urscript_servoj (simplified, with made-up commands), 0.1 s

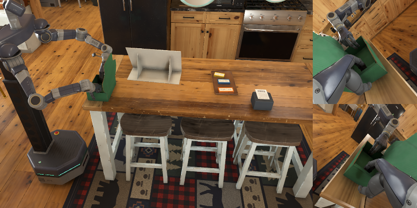R joints 37 56 -65 69 92 -79 -69, 522 -101 49, 2 16 -99, 0 99 16, 41, tips 15 19 124, 24 75 125, 5 75 124, -10 40 60, -22 40 55. L joints 41 74 -93 68 119 -63 -77, 526 116 42, 3 -12 -99, 3 99 -12, 39, tips 14 -17 123, 21 -71 125, 6 -71 125, -10 -41 57, -22 -40 54. Torso joints 657. Base. Camera 1146 -1553 1170, -10 78 -62, 99 11 -2
right: servoj([0.6415, 0.9792, -1.1356, 1.2086, 1.6032, -1.3767, -1.2108])
right: rq_move(146)
right: set_thumb([0.015, 0.019, 0.124])
right: set_index([0.024, 0.075, 0.125])
right: set_middle([0.005, 0.075, 0.124])
right: set_ring([-0.010, 0.040, 0.060])
right: set_little([-0.022, 0.040, 0.055])
left: servoj([0.7086, 1.2904, -1.6257, 1.1831, 2.0708, -1.1073, -1.3457])
left: rq_move(152)
left: set_thumb([0.014, -0.017, 0.123])
left: set_index([0.021, -0.071, 0.125])
left: set_middle([0.006, -0.071, 0.125])
left: set_ring([-0.010, -0.041, 0.057])
left: set_little([-0.022, -0.040, 0.054])
set_torso([0.657])
set_base([0.000, 0.000, 0.0000])

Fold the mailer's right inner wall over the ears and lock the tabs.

right: servoj([0.6259, 0.9803, -1.1349, 1.1772, 1.6109, -1.3819, -1.2188])
right: rq_move(151)
right: set_thumb([0.015, 0.019, 0.125])
right: set_index([0.024, 0.074, 0.125])
right: set_middle([0.006, 0.074, 0.125])
right: set_ring([-0.011, 0.040, 0.070])
right: set_little([-0.021, 0.040, 0.057])
left: servoj([0.6902, 1.2762, -1.6295, 1.1463, 2.0764, -1.1218, -1.3597])
left: rq_move(149)
left: set_thumb([0.015, -0.019, 0.125])
left: set_index([0.023, -0.073, 0.125])
left: set_middle([0.006, -0.074, 0.125])
left: set_ring([-0.011, -0.041, 0.072])
left: set_little([-0.022, -0.039, 0.058])
set_torso([0.656])
set_base([0.000, 0.000, 0.0004])
